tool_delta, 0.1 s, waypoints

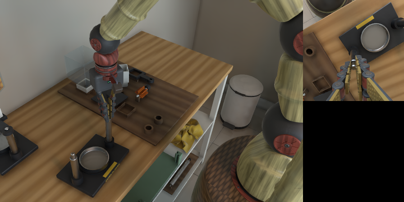R -102 681 718, 0 100 0, -86 0 -52, 9. Camera 1674, 4 65 76, 100 -6 0

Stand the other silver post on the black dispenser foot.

R503499516500501500491
